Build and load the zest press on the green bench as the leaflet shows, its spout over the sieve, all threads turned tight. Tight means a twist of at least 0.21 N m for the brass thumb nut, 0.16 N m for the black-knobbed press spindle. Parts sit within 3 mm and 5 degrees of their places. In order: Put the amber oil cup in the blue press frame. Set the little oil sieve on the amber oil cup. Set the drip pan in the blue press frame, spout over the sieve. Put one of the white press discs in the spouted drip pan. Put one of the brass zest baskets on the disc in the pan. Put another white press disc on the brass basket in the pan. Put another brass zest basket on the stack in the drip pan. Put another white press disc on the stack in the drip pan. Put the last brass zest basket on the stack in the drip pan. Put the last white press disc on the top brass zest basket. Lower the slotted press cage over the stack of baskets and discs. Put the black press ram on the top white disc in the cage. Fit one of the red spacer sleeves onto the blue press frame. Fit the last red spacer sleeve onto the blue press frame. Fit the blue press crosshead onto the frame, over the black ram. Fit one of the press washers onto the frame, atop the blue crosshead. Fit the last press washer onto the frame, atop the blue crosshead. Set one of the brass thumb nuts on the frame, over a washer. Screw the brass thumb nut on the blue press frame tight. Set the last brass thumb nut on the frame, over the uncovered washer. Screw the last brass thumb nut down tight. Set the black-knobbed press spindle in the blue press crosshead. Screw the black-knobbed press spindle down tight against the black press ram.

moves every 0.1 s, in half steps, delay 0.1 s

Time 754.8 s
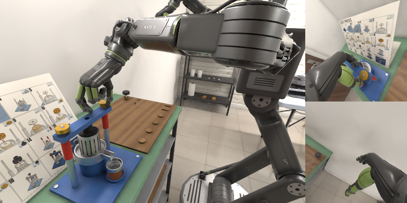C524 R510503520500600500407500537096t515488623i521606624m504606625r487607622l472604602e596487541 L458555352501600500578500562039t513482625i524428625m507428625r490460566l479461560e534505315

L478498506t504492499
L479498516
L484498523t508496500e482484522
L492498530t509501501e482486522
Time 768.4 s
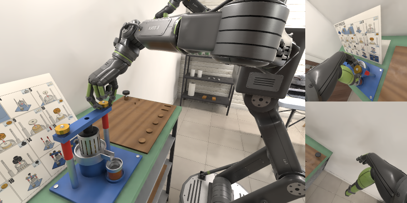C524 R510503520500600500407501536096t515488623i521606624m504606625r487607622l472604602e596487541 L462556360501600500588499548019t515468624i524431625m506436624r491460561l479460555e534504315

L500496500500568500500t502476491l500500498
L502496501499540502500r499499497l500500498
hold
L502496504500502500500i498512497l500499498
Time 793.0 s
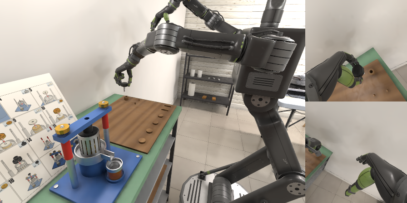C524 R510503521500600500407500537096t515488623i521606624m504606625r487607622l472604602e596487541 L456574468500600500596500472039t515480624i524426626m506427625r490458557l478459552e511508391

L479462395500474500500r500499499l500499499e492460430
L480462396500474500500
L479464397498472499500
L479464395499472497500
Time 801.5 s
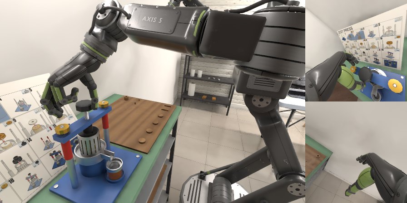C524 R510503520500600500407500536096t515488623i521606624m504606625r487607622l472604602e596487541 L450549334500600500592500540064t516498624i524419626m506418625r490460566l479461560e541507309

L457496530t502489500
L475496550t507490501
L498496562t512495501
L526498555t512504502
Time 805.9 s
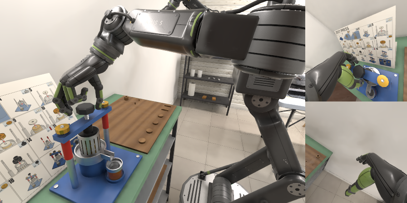C524 R509503520500600500407501537096t515488623i521606624m504606625r487607622l472604602e596487541 L453551341500600500592500539055t515489625i524419626m506418625r490460566l479461560e541507308

L473498447t500498500e499496502
L451498469t500497500e475478522
L441496505
L448498537
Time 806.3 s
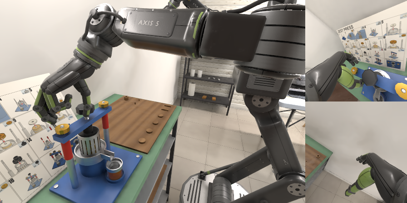C524 R510503520500600500407500537096t515488623i521606624m504606625r487607622l472604602e596487541 L445551331500600500592500540055t514488625i524419626m506418625r490460566l479461560e537504312

L471496562
L501496573t505502500
L536498561t505506500
L562498537t503507500
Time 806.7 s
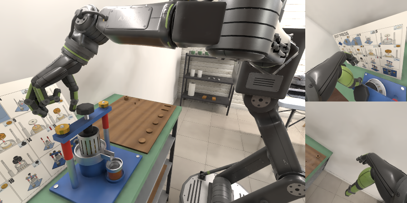C524 R509503520501600500407501537096t515488623i521606624m504606625r487607622l472604602e596487541 L440551343501600500592500539050t515483624i524419626m506418625r490460566l479461560e533502316

L569496497t501506500
L559498470t499502500
L538500471t498500500
L516500489t498498500
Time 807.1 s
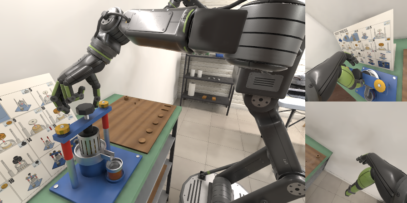C524 R510503520500600500407500537096t515488623i521606624m504606625r487607622l472604602e596487541 L452551343500600500592501540056t517490624i524419626m506418625r490460566l479461560e539505310

L507498504
L507496509
L505496508
hold
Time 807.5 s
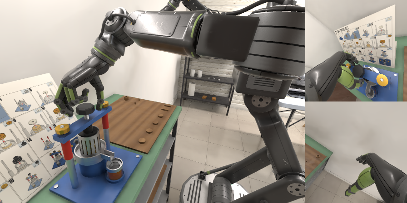C524 R509503520501600500407501537096t515488623i521606624m504606625r487607622l472604602e596487541 L454551342500600500592500540054t515488624i524419626m506418625r490460566l479461560e541506308

hold
hold
Lt500495500i500505500m500505500
hold
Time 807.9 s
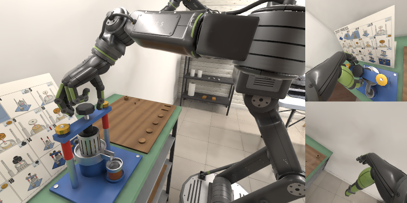C524 R510503520500600500407500537096t515488623i521606624m504606625r487607622l472604602e596487541 L454551342500600500592500540054t515488624i524419626m506418625r490460566l479461560e541506308

Lt500495500i500505500m500505500
L504496500t500496500i500506500m500505500
Lt500496500i500506500m500505500
Lt500501500i500501500m500505500
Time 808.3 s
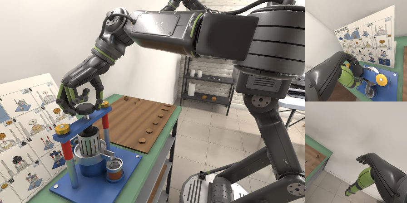C524 R510503520500600500407501537096t515488623i521606624m504606625r487607622l472604602e596487541 L454551342500600500592500540042t515482624i524425626m506425625r490460566l479461560e541506308

Lt500499500i499502500m500501500
Lt500486497i499508498m500506498r500500499l500499499
Lt502472493i498515497m500512496r500500497l501500497
Lt503464489i498519495m500516494
Li498519495r500500497l501499497
Lt503465489i498520495m500517494r500500497l501499497
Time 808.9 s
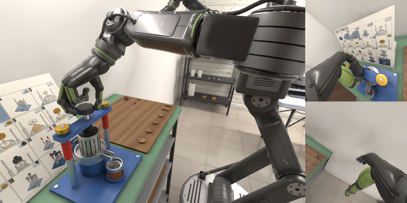C524 R510503520500600500407501537096t515488623i521606624m504606625r487607622l472604602e596487541 L454551342500600500592500540038t515480624i524427626m506427625r490460563l479461557e541506308

L503496502500506500500
L503496502500534500500t503465488r500500497l500500498
L503496502500564500500
L504496500500578500500r500499497l500500498
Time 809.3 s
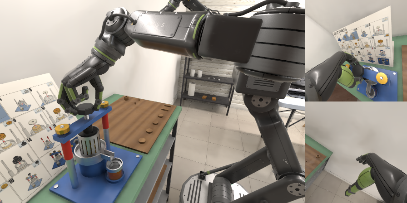C524 R509503520500600500407501537096t515488623i521606624m504606625r487607622l472604602e596487541 L454551342501600500597500523038t515480624i525427626m506427625r490460560l479460554e544509306

L504496500502580501500
L503496502502580501500e506500497
L503496502500580500500r500499499l500499499
L503496502500580500500
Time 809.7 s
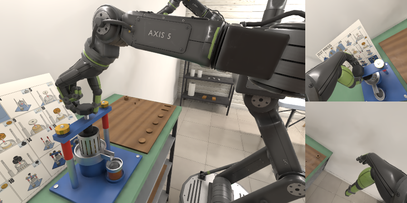C524 R509503520500600500407501537096t515488623i521606624m504606625r487607622l472604602e596487541 L454551342500600500596500471037t516479624i525427626m506427625r490459557l479460552e546510304

L506496501500582500500
L506496501500582500500i497521494r499499499l500499499
L504496500501582498500
L504496500501580498500e435482559
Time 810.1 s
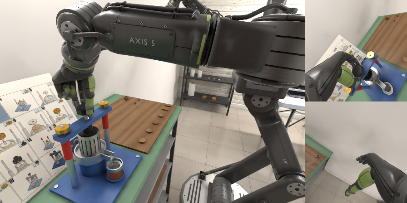C524 R509503520501600500407501537096t515488623i521606624m504606625r487607622l472604602e596487541 L454552342500600499556500417037t515479624i525426626m506427625r490458556l478459551e537507311

L506496501500576500500
L506494501500548500500
L506494501500518500500
hold
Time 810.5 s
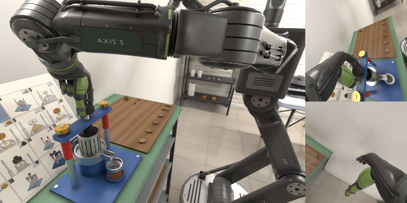C524 R509503520501600500407501537096t515488623i521606624m504606625r487607622l472604602e596487541 L454552342500600500517500401037t515479624i524427626m506427625r490458556l478458551e529506319

hold
Lt503474493i498516497m499514496
Lt501491499i499505499m500505499
Lt500501500i500499500m500499500
Lt500503500i500497500m501497500
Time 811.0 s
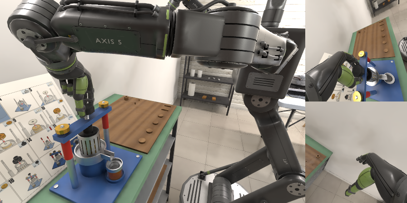C524 R509503520500600500407501537096t515488623i521606624m504606625r487607622l472604602e596487541 L454551342500600500516500401040t515481624i524425626m506426626r490458556l478458551e529506320

Lt501504500i500495500m500495500
Lt501511499i500489499m500489499r500500503l500502504
Lt500509500i499493499r500501504l500501503
Lt500505500m500496500r500500505l501502506
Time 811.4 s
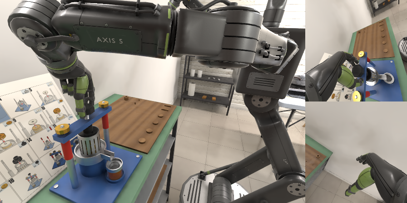C524 R510503520500600500407500537096t515488623i521606624m504606625r487607622l472604602e596487541 L454551342500600500516500401059t515490624i524416625m506416625r490458559l478460554e529506320

L502498501500494500500r500500504l501501504
L503498499500466500500t500499500i500501500m500502500r500500503l500500503
L504498500500436500500r500500502l500500502
L506496501499422502500r500500502e564508443
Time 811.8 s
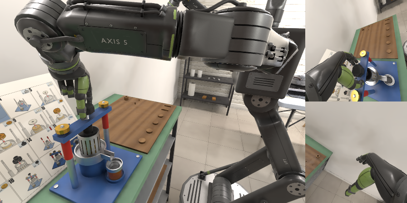C524 R509503520501600500407501537096t515488623i521606624m504606625r487607622l472604602e596487541 L454552342501600500533499405059t515490624i524416625m506416625r490458563l478460558e531506317

L506494501499420502500
L503496502500420500500r500501501l501500501
L502498504500418500500r500501501
L502498504499418502500
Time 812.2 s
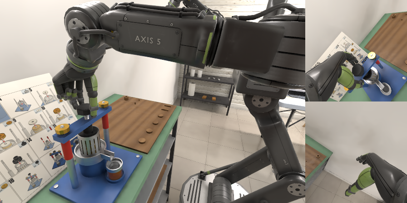C524 R510503520500600500407500537096t515488623i521606624m504606625r487607622l472604602e596487541 L455551342501600499585499447058t515490624i524417625m506417625r490459565l479461559e545510305

L502496501499420502500r500501501
L502496501502420501500
L502496501500418500500
L503498502499418502500
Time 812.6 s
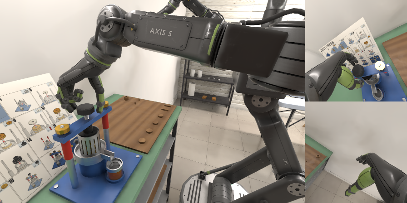C524 R510503520501600500407501537096t515488623i521606624m504606625r487607622l472604602e596487541 L454551342500600500600500496058t515490624i524417625m506417625r490460566l479461559e546510304

L502498501499424502500
L502496501500452500500
hold
hold
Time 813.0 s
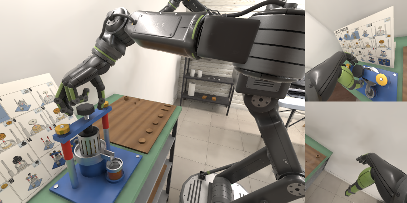C524 R509503520501600500407501537096t515488623i521606624m504606625r487607622l472604602e596487541 L454551342500600500592500540058t515490624i524417625m506417625r490460566l479461559e541507308

hold
Lt500495500i500506500m500505500
hold
Lt500495500m500505500
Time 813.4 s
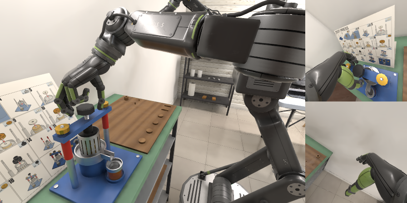C524 R510503520500600500407500537096t515488623i521606624m504606625r487607622l472604602e596487541 L454551342500600500592500539053t515488624i524420625m506419625r490460566l479461559e541507308

Lt500496500i500505500m500505500
Lt500496500m500505500
Lt500496500i500504500m500505500
Lt500496500i500499500m500505500
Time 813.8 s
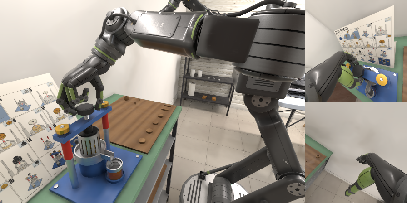C524 R510503520500600500407501537096t515488623i521606624m504606625r487607622l472604602e596487541 L454551342500600500592500539042t515483624i524425625m506426625r490460566l479461559e541507308

Lt500501500m501500500
Lt501488498i499506499m500505498r500500499l500500499
Lt502474494i499513498m500512496r500500497l500500497
Lt503465489i498518496m499517494
Lr500500497
Lt503465489i498518496m499518494r500500497l501499498
Ll501499498
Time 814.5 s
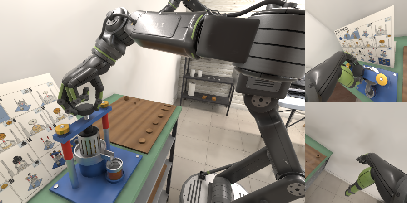C524 R510503520500600500407501537096t515488623i521606624m504606625r487607622l472604602e596487541 L454551342500600500592500539038t515480624i524426625m506427625r490460562l479461556e541507308

L502496501500514500500r500500497l501499498
L503498502500540500500r500499497l500500498
L503498502500558500500
L504498500500564500500t503465488m500517494r500499498l500500498
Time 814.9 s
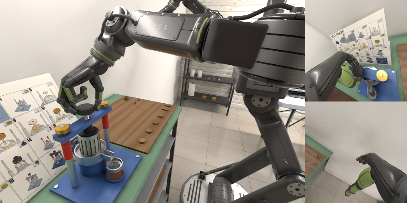C524 R509503520500600500407501537096t515488623i521606624m504606625r487607622l472604602e596487541 L454551342500600500598500520038t515480624i524427625m506428625r490459559l479460554e543508307

L504496500500550500500
L503496502499524502500
Lr500499498l500499499
hold
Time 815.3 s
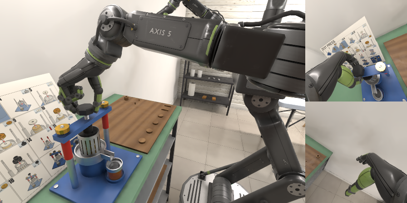C524 R509503520500600500407501537096t515488623i521606624m504606625r487607622l472604602e596487541 L454551342500600499600500492038t516480624i524426625m506428625r490459557l479460552e546511304

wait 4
L505496503
hold
hold
L505496503501534498500
L505496503501566498500e502496501
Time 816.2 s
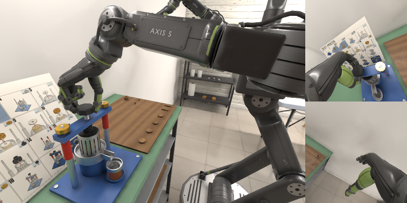C524 R509503520501600500407501537096t515488623i521606624m504606625r487607622l472604602e596487541 L454551342500600499599500489038t515479624i524426625m506427625r490458556l478459551e546511304

L505496503500578500500
L505496503502574501500
L505496503502548501500
hold
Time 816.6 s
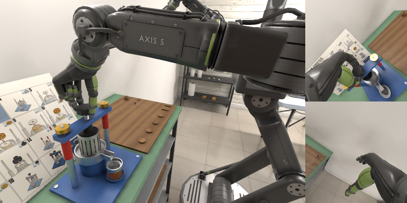C524 R509503520500600500407501537096t515488623i521606624m504606625r487607622l472604602e596487541 L454551342500600500580500441038t515479624i524426625m506427625r490458556l478459551e545510305

L505496503500504500500
hold
hold
L506496501501532498500
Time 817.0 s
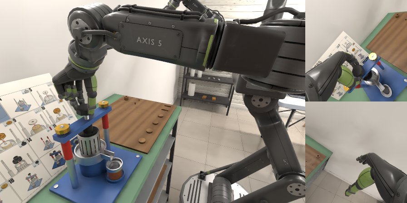C524 R509503520500600500407501537096t515488623i521606624m504606625r487607622l472604602e596487541 L454551342499600500578500438038t515479624i524426625m506427625r490458556l478459551e544510306

L506496501499566497500
L505496503500580500500t503467489i498519495r499499500
L505496503500576500500e443484553
L507496504500548500500
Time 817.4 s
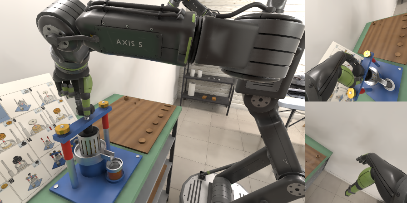C524 R509503520501600500407501537096t515488623i521606624m504606625r487607622l472604602e596487541 L454551342500600500537500407038t518480624i523426625m505428625r490458556l478459551e534507314

L508496502500518500500t499466489
hold
Lt497466488
Lt497474493i500514497m501512496
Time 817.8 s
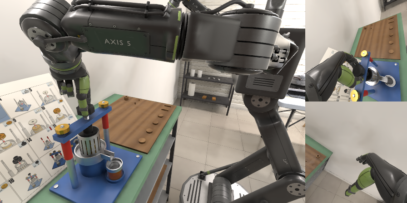C524 R509503520500600500407501537096t515488623i521606624m504606625r487607622l472604602e597487541 L454551342499600500531500405037t518480624i523426625m505428625r489457556l478459551e533507315

Lt499491498i500505499m500504499
Lt500501500i500499500m500499500
Lt500503500i500497500m500497500
L508496502t501505500i500495500m500495500
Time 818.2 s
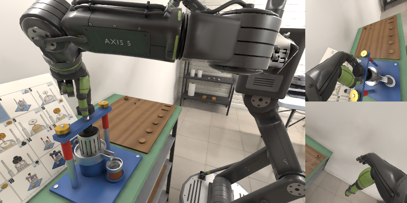C524 R509503520500600500407501537096t515488623i521606624m504606625r487607622l472604602e597487541 L454551342500600500531500405041t518482624i523424625m505427625r489457556l478459551e533507315

Lt499511500i500489500m501489500r500501502l500501502
Lt498508500i500493500m501489499r500502506l501502505
Lt497504500i501498500m501494500r500501504l500501504
Lm501500500r500500503
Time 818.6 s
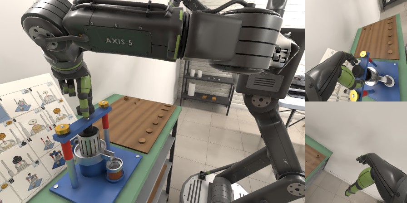C524 R510503520500600500407500537096t515488623i521606624m504606625r487607622l472604602e596487541 L455551342500600500530500405060t517491624i523415625m506415625r490459560l478460555e533507315

Lr500500502l500500502
hold
Lr500500502
Lr500500502l501500502
Lr500500502
Lr500500502
Ll500500501
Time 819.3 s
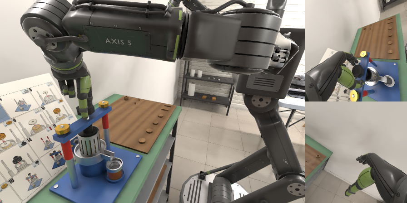C524 R510503520500600500407501537096t515488623i521606624m504606625r487607622l472604602e596487541 L454551342500600500530500405059t515490624i524417625m506416625r490459565l479460559e533507315

L503498499r500501501
hold
hold
hold
L503470502t500508500i500491500m500492500
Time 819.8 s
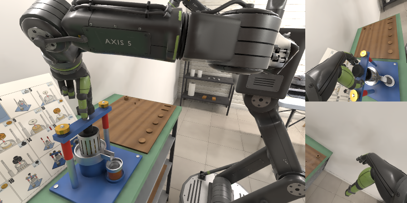C524 R510503520500600500407501537096t515488623i521606624m504606625r487607622l472604602e596487541 L454551342500600500530500405059t515490624i524417625m506416625r490460566l478461559e533507315

L504444500500498500500
L516434500500490500500
L529440498500478500500
L539456497500468500500
